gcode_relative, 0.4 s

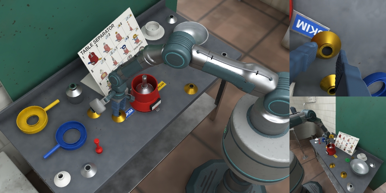R 691 148 59, 2 21 -98, 5 98 21, 40. Base. Camera 142 821 1442, 28 -49 -82, -87 -49 0

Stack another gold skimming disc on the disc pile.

G91 G1 X0.5 Y-2.4 Z-16.6 A-0.5 B-0.1 C1.2 S40.3
